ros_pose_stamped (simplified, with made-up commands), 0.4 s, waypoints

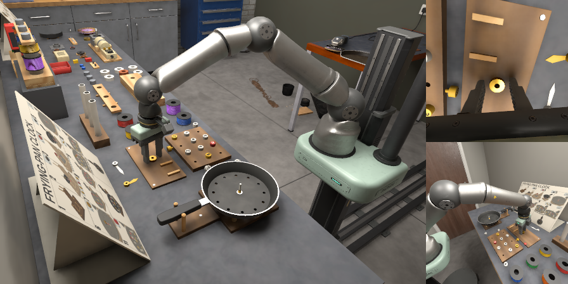R 644 -215 24, 0 0 -100, 97 26 0, 38. Camera 915 482 600, -48 -67 -57, -84 54 6
pose: {position: {x: 0.6441, y: -0.2153, z: 0.0244}, orientation: {x: 0.610, y: 0.792, z: 0.001, w: 0.002}}
gripper: {position: 0.0380}

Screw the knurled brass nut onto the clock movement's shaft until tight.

pose: {position: {x: 0.6445, y: -0.2156, z: 0.0217}, orientation: {x: 0.610, y: 0.793, z: 0.003, w: -0.002}}
gripper: {position: 0.0000}
